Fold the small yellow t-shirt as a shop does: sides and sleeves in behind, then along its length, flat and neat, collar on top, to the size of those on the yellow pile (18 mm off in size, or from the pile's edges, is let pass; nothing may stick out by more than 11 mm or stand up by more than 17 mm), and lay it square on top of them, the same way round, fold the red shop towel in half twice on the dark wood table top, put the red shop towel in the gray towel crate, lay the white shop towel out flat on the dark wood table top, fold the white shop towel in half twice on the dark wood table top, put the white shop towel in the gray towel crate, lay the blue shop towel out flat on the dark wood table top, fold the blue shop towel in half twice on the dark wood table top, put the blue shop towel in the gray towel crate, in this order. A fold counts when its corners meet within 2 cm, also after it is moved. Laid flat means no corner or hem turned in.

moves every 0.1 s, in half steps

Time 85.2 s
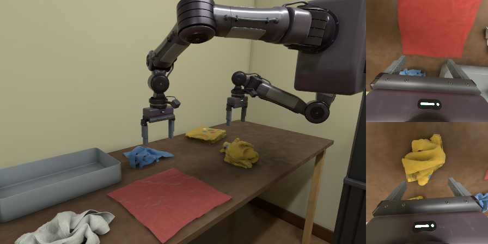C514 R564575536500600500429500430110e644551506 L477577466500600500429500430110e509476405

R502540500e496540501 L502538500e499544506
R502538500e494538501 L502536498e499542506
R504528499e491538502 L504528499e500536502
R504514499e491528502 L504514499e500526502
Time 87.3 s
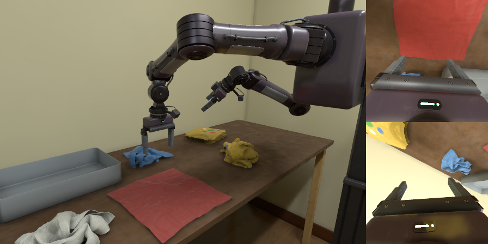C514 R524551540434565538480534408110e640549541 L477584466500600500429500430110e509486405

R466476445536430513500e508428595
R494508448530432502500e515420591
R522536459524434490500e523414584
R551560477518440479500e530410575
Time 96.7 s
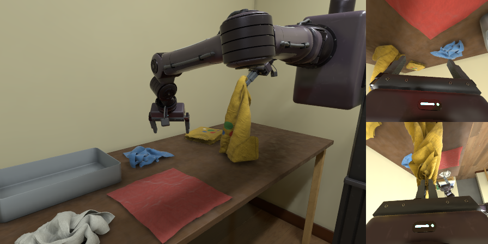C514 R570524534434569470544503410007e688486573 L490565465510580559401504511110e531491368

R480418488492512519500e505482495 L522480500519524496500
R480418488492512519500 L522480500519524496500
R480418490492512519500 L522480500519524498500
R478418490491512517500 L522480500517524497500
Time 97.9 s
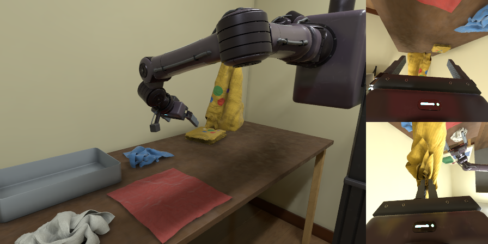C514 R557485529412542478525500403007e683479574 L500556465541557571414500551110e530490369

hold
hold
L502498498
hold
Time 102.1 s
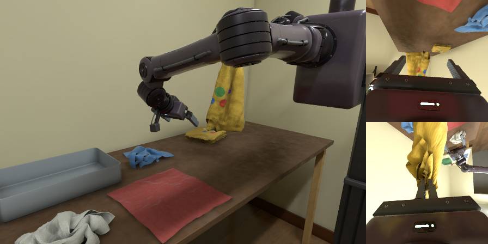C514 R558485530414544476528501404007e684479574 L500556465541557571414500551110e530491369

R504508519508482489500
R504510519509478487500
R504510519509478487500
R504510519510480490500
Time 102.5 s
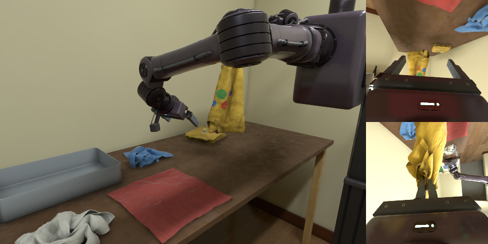C514 R558488534423553466543504410007e681477574 L500556465541557571414500551110e530491369

R504510519510480490500
R504512519509478487500
R504510519509478487500
R504512521511478488500
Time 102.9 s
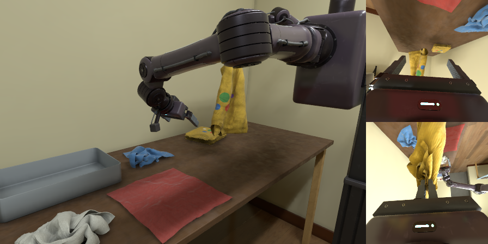C514 R558490539434563458557505418007e675474575 L500556465541557571414500551110e530491369

R504512521511478488500
R504510519508478489500
R504510519508480489500
R504512519511480488500
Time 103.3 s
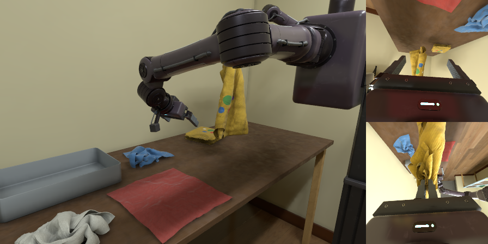C514 R558493543447571453570505429007e667469575 L500556465541557571414500551110e530491369

R504514519511478488500e455460489
R504514519509478487500e458452484
R504512519509478487500e457446478
R504510519510478490500e456444473
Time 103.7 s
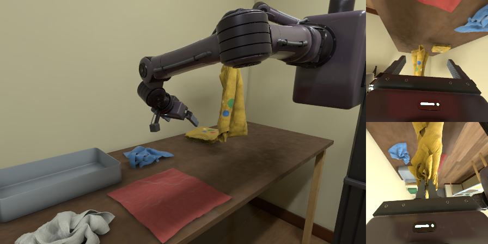C514 R558496548463579451581502442007e659459571 L500556465541557571414500551110e530491369

R502510519510478492500e457444469
R502512519511478494500e459448468
R502512519513478496500e462454466
R502512521513478498500e464458465
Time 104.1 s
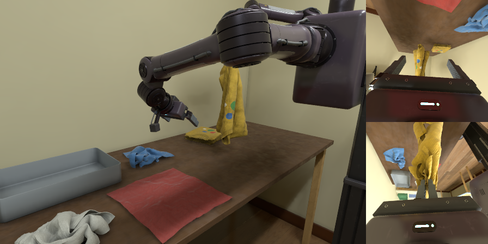C514 R558499552475584452590502456007e651448565 L500556465541557571414500551110e530491369

R502514521513476498500
R502514521513476498500
R502514519512476500500
R501512518512476500500
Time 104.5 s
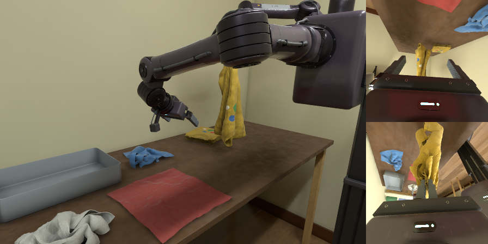C514 R557502556484589457596504473007e644442558 L500556465541557571414500551110e530491369

R502514521513476498500
R500514520513476498500
R501514518513476498500
R501514518512478500500
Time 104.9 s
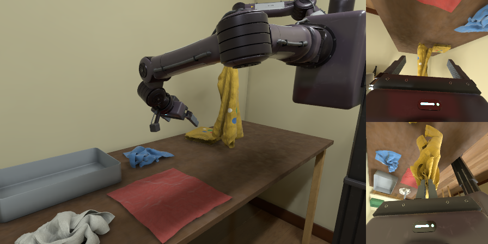C514 R557505561493593463600505492007e635438551 L500556465541557571414500551110e530491369

R500514520512478500500
R502514521513476498500
R501514518513476498500
R499516518512476500500
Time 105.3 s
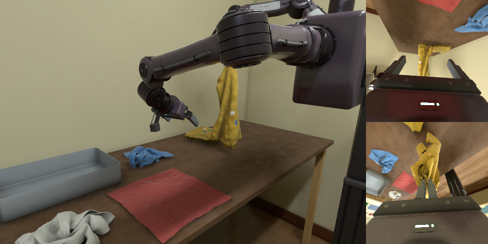C514 R556509566499596471599504509007e629437545 L500556465541557571414500551110e530491369

R498516520512476500500
R500516520513478498500e462514485
R499516518513478498500e460522488
R499512514510480500500e465522491
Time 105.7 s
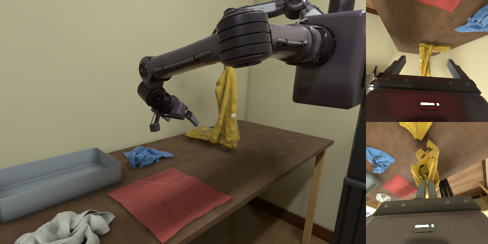C514 R555512570504598480596501527007e623439542 L500556465541557571414500551110e530491369

R502508509508486500500e475518493
R504504503e483510495
R506500501500498500500
R506498499
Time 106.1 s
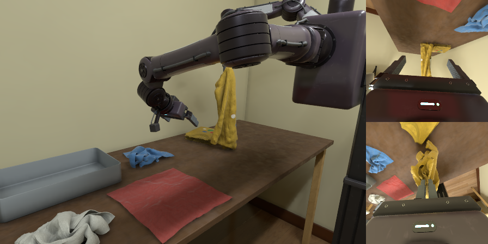C514 R554514571506599484594500533007e620440542 L500556465541557571414500551110e530491369

hold
hold
hold
hold
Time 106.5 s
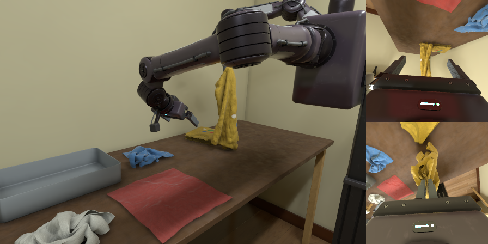C514 R554514571506599484594500533007e620440542 L500556465541557571414500551110e530491369

hold
hold
hold
hold
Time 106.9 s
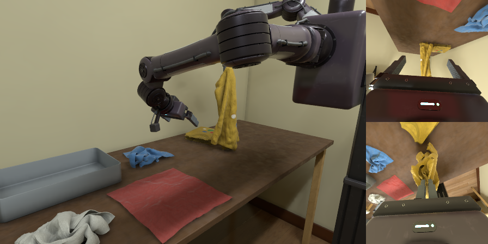C514 R554514571506599484594500533007e620440542 L500556465541557571414500551110e530491369

hold
hold
hold
hold
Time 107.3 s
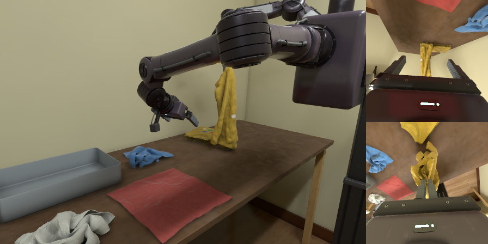C514 R554514571506599484595500533007e620440542 L500556465541557571414500551110e530491369

hold
hold
hold
hold
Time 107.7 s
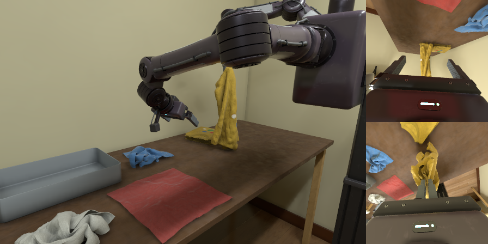C514 R554514571506599484595500533007e620440542 L500556465541557571414500551110e530491369

hold
hold
hold
hold
hold
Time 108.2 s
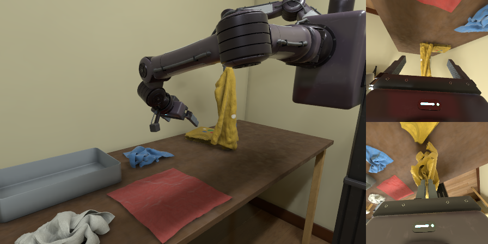C514 R554514571506599484595500533007e620440542 L500556465541557571414500551110e530491369

hold
hold
R510512490502500500500
R516528479
R523542468504498503500
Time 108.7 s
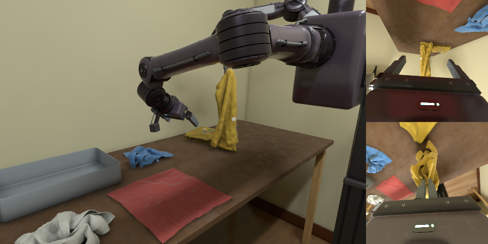C514 R556518568505599485595500533007e623441545 L500556465542557571414500551110e530491369

R528552459506498503500
R531556453507500503500
R530556453507500503500
R527556454506498503500
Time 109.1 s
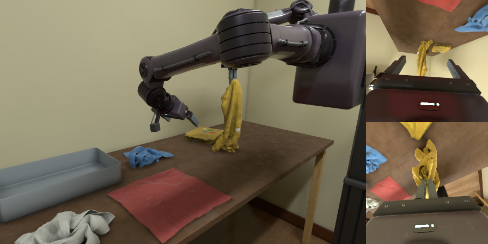C514 R562530558503600491594500533007e634443555 L500555465541557571414500551110e530491369

R529558455506498501500
R531560455504500501500
R531560457504500503500
R532560459e503520515
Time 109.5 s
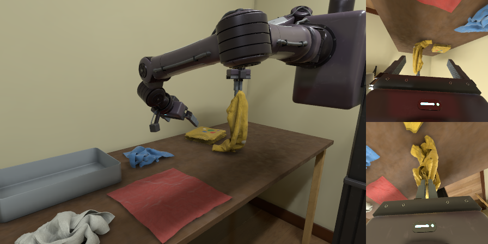C514 R567544549502600494594500533007e638448561 L500556465542557571414500551110e530491369

R532558459504500501500
R533560457504500501500
R531560457
R532560459502498502500
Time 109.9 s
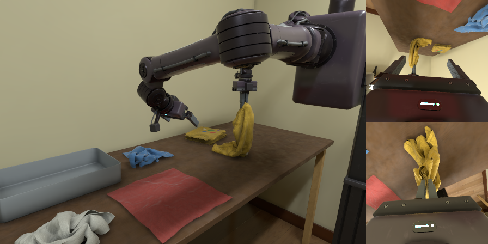C514 R574557539501600496594500533007e637453564 L500556465541557571414500551110e530491369

R532560461504498503500
R534560460504500501500
R533560457504500501500e471524501
R533558457504500501500
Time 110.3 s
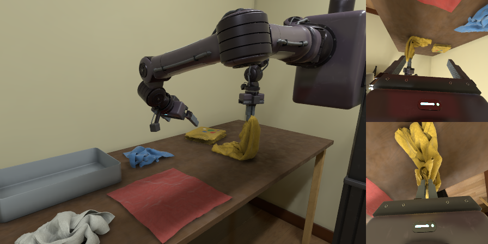C514 R580571530500600499594500533007e633459565 L500555465541557571414500551110e530491369

R533558457
R534560460502502500500
R534560460500504502500
R535558458500504502500
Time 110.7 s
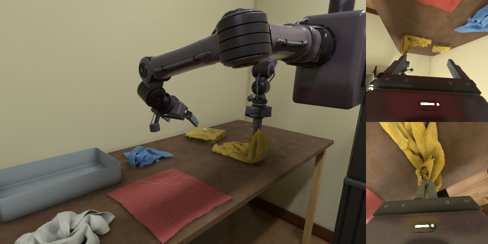C514 R587584521500600500595500531007e627468565 L500556465541557571414500551110e530491369

R535558458500504500500e465542491
R533558457500504500500e462544487
R535558458500504500500
R535558458500504500500
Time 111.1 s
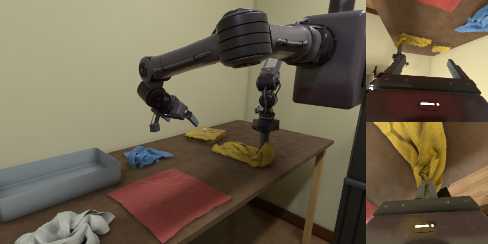C514 R594597512500600500596500527007e619478563 L500556465541557571414500551110e530491369

R534556460500504500500
R529544467500504502500e487556493 Le493500503
R521532478e500550502
R512516488500502500500e503532505
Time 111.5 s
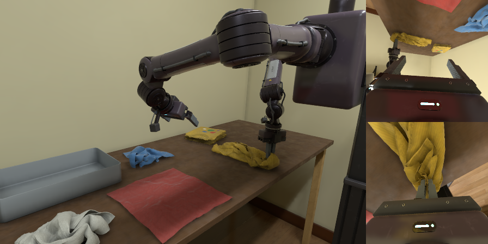C514 R599607506500600500597500525007e616490562 L500556465541557571414500551110e530491369

hold
hold
hold
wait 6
R502500500500500500540
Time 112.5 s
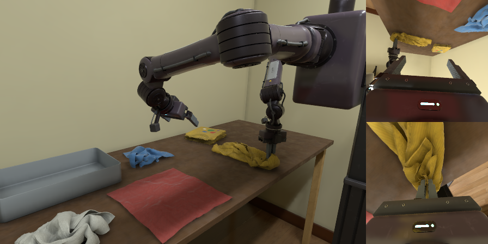C514 R599607505500600500597500524007e616491562 L500556465541557571414500551110e530491369

R502500500500500500540
R504500499500498500540
R504500499500498500540
R502498500500500500530
